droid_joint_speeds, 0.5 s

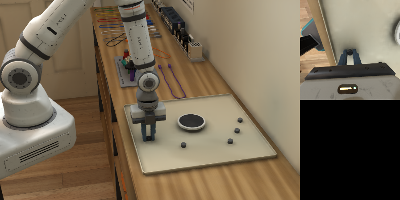R joints 31 37 133 0 10 88, 383 -193 17, 0 0 -100, 88 -48 1, 17. Torso joints 580. Base. Camera -367 -1116 837, 55 67 -49, 77 -64 -1

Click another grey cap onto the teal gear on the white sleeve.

[-0.29, -0.24, 0.00, 0.00, 0.25, 0.29, 0.92, 0.000, 0.000, 0.000, 0.000]
